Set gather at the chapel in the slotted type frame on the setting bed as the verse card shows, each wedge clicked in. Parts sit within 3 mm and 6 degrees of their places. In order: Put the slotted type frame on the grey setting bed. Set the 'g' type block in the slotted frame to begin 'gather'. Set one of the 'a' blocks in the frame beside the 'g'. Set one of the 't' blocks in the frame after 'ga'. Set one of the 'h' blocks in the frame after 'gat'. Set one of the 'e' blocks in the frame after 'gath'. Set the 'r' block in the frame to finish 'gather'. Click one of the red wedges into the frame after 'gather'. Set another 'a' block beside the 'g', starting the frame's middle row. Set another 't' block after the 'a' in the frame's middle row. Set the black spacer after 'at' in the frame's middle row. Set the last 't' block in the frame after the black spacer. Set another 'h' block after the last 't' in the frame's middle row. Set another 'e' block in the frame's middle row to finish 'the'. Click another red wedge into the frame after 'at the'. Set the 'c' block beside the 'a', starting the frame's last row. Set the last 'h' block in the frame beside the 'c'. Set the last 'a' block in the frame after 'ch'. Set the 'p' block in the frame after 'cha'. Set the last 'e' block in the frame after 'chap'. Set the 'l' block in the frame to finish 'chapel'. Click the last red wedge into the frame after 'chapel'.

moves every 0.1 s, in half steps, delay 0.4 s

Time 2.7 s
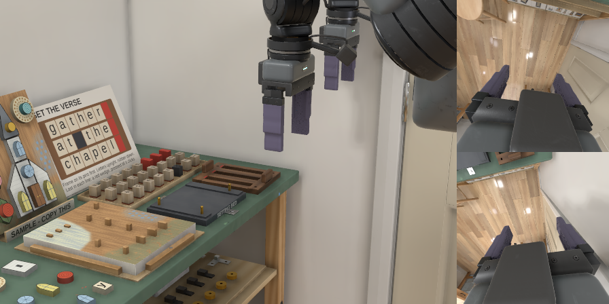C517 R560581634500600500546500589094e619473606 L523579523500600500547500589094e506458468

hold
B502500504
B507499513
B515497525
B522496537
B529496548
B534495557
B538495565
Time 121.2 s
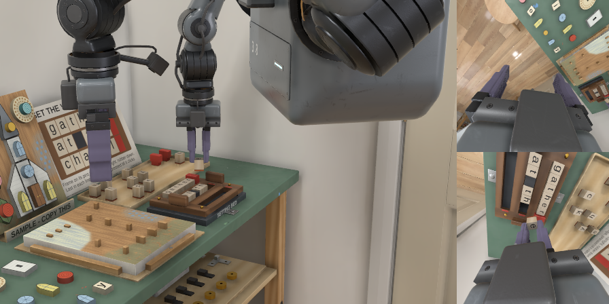C517 R484623628500600500400500510019e513484631 L455579490500600500481500598094e476458436

R502528498500506500500
R500520500
R500510500
hold
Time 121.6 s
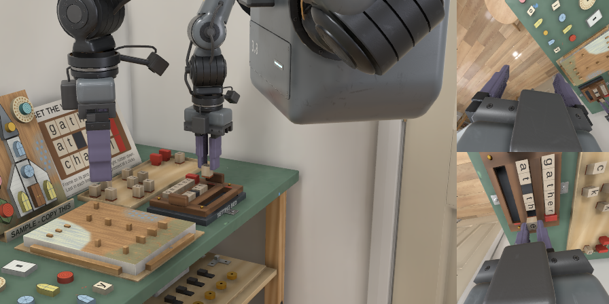C517 R489626624500600500411500545019e516486631 L455579490500600500481500598094e476458436

hold
hold
hold
hold
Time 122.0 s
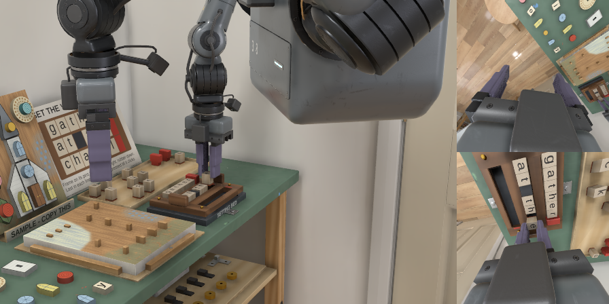C517 R489630624500600500412500547019e514489633 L455579490500600500481500598094e476458436

R498502500
R498504498
R498506496
R498508496500498500500
R498510496
R498510496
R498510496
R500510498
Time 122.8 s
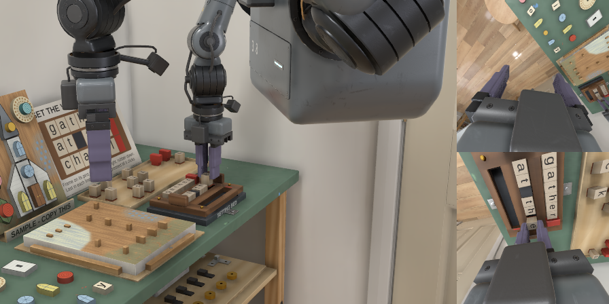C517 R489631624500600500411500547019e514490633 L455579490500600500481500598094e476458436

R500510498
R498508498
R500506498
R500504498
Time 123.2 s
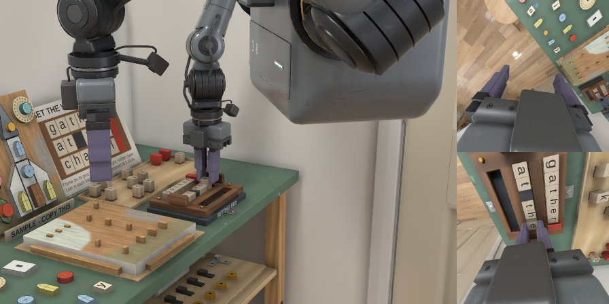C517 R488633623500600500411500546019e512492634 L455579490500600500481500598094e476458436

R500502500500500500511
hold
hold
hold
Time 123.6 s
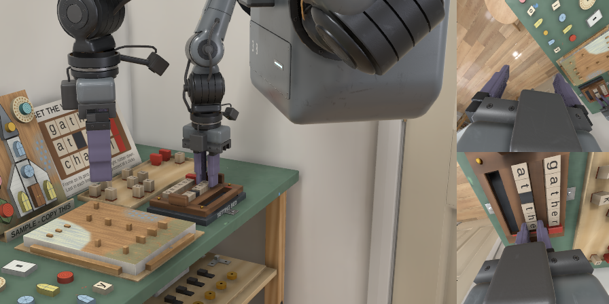C517 R488635623500600500411500546019e511494634 L455579490500600500481500598094e476458436

hold
hold
hold
hold
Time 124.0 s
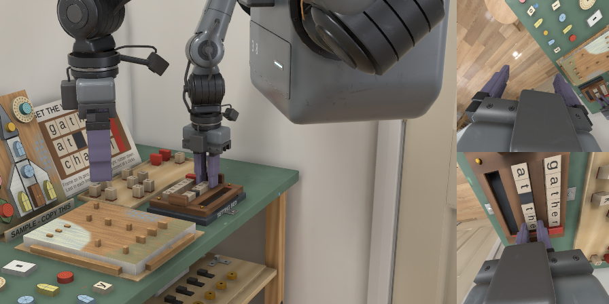C517 R488635623500600500411500546026e511494634 L455579490500600500481500598094e476458436

R500486500500500500506
R498472500
R493466511
R485470526
R470482550
R454494572
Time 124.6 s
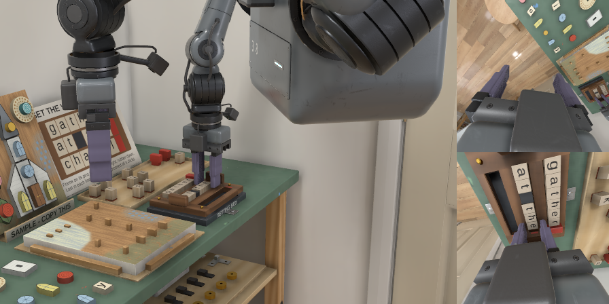C517 R488634622500600500411500546030e512493634 L455579490500600500481500598094e476458436

R446500587
R444500591500502500500
R443500593
R443500595
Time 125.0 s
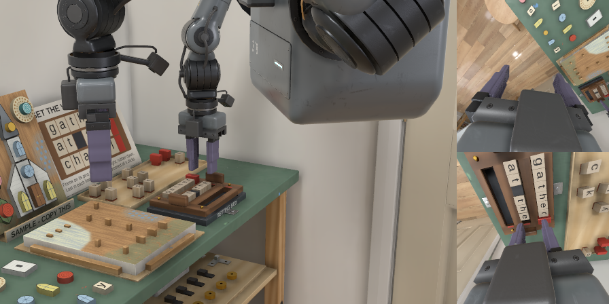C517 R484628629500600500411500546036e514489633 L455579490500600500481500598094e476458436

R443500595
R443500593
R446500587
R453500578
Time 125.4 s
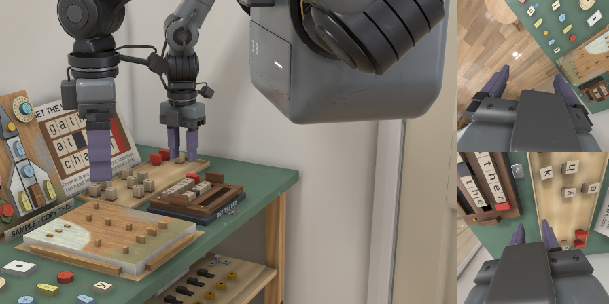C517 R472628649500600500412500547036e510494634 L455579490500600500481500598094e476458436

R466508556
R480516535
R490520515
R496520504
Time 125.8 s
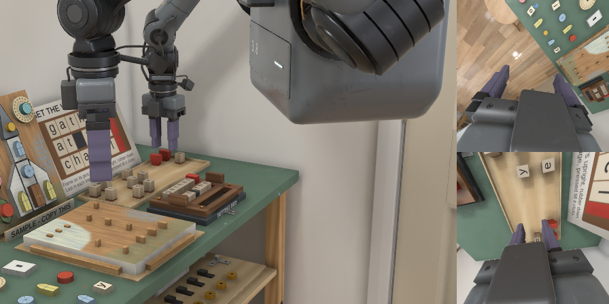C517 R459628669500600500411500547036e502504636 L455579490500600500481500598094e476458436

R500514502
R500508500
hold
hold
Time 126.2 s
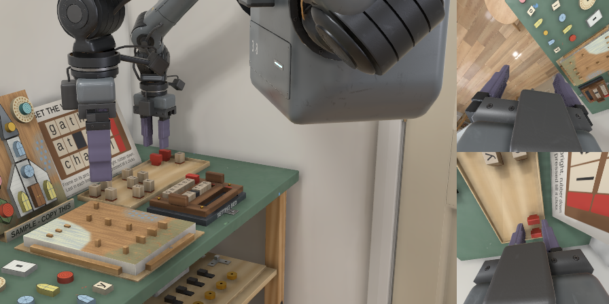C517 R454631678500600500411500547036e497513636 L455579490500600500481500598094e476458436

hold
R500506500
R498514500
R498520500
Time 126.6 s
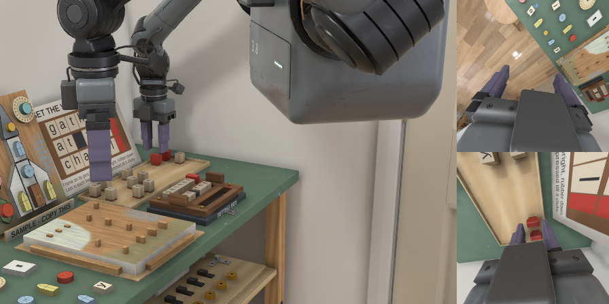C517 R454633678500600500411500547036e496515636 L455579490500600500481500598094e476458436

R500520500
R500516500
R500508500
R500504500
hold
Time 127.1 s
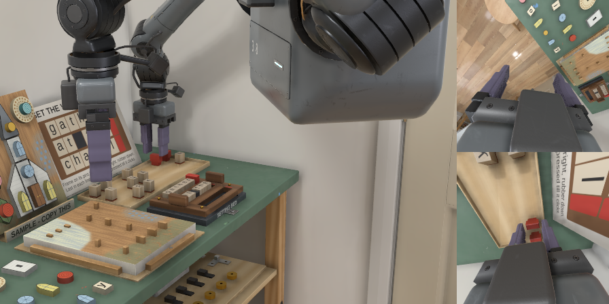C517 R454635678500600500412500547036e495517636 L455579490500600500481500598094e476458436

hold
R500500500500500500464
hold
hold
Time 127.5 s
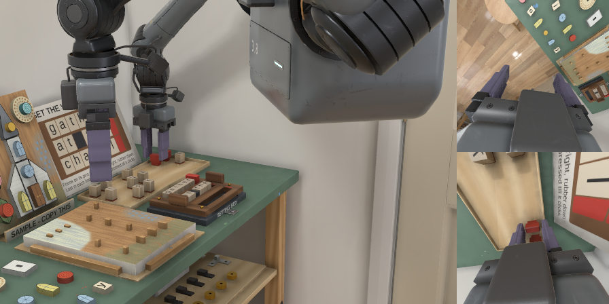C517 R454638678500600500412500547036e495519635 L455579490500600500481500598094e476458436

hold
hold
hold
hold
hold
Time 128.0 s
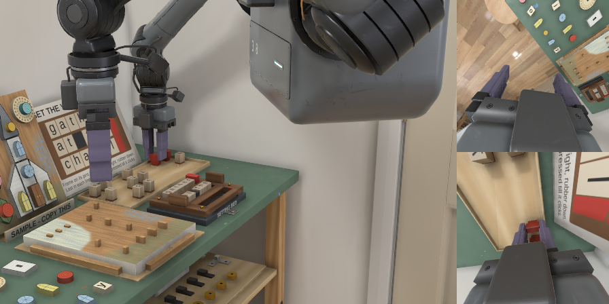C517 R454638678500600500412500547027e495519635 L455579490500600500481500598094e476458436

R500486500
R500470500
R500452502
R502442498
R507448489
R517464476e528460501
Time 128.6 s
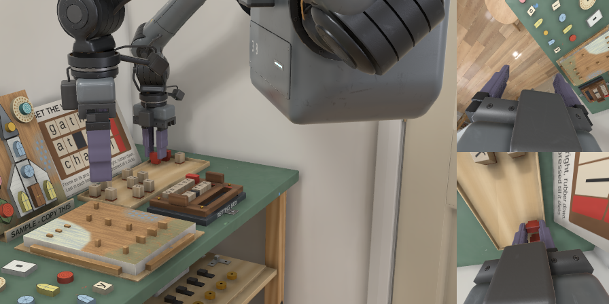C517 R454636678500600500411500547027e495518635 L455579490500600500481500598094e476458436

R531482452
R544494430
R557500417
R560500410
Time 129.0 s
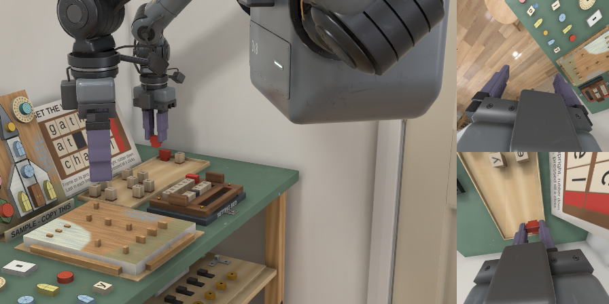C517 R455624677500600501412500547027e499509636 L455579490500600500481500598094e476458436

R560500408
R560500408
R560500408
R558500411
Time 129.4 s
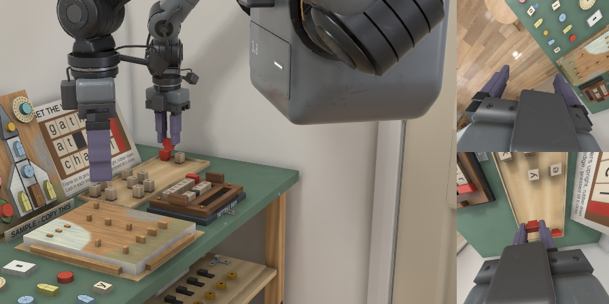C517 R465623660500600501412499547027e508498635 L455579490500600500481500598094e476458436

R554500415
R550502426e519488494
R536508445
R520512467
